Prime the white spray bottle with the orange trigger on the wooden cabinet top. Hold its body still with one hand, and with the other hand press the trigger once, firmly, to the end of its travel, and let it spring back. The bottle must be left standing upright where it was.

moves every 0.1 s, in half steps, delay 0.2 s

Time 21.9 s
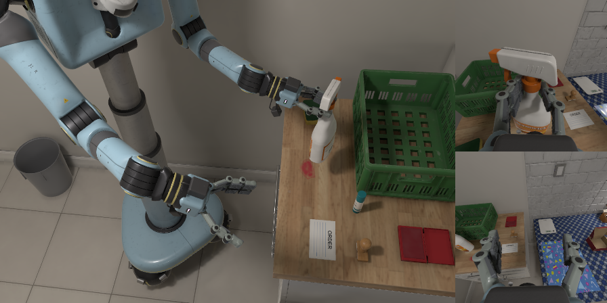C554 R501704359590541482480501402104e401708427 L559738459593524471469502405030e459727539

L505570529500490500500
L503552517500494500500
L501536509
L499526505501498502500
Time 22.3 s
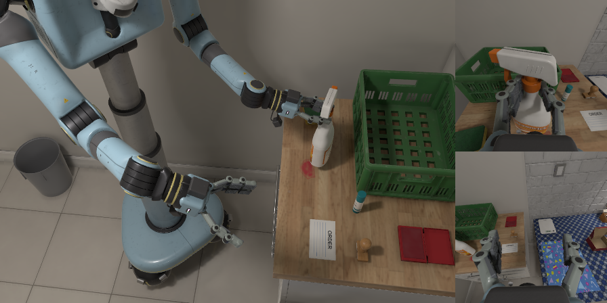C554 R501704359590541482480501402104e401708427 L562758468595524481480502402030e460727540

L498514504
L497504502
hold
hold
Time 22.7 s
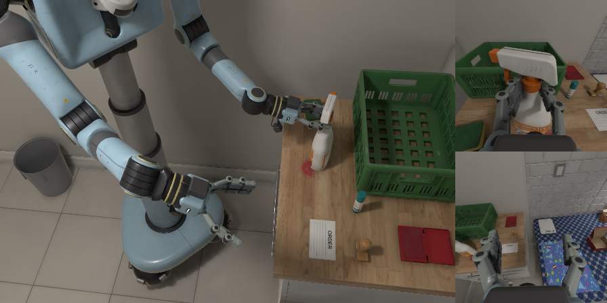C554 R501704359590541482480501402104e401708427 L562762468595524482481502402030e460727539

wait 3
R500498500
hold
hold
R500500500
hold
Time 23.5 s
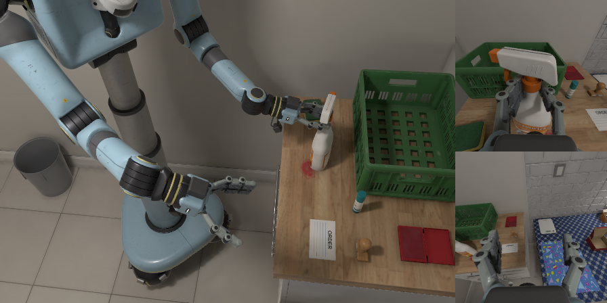C554 R501704359590541482480501402104e401708427 L562762468595524482481502402030e460727539

R500498500 L498504504501500502510
L498504504501500502508
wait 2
L497500502
L481496504
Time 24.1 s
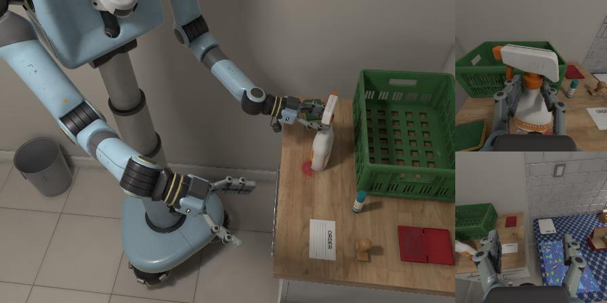C554 R501704359590541482480501402104e401708427 L562763469595525482481503402038e460727539

L463490508
L446486510500504500500
L436482514499508498500
L430480519499512498500
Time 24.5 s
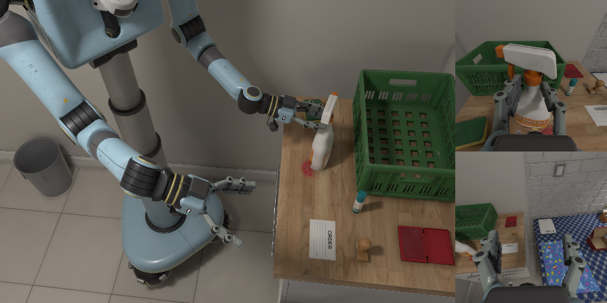C554 R501704359590541482480501402104e401708427 L558762470595525482481503402038e456727541

L428480523500514500540
L435484528500514500540
L449486527499512498540
L472492516499508498540
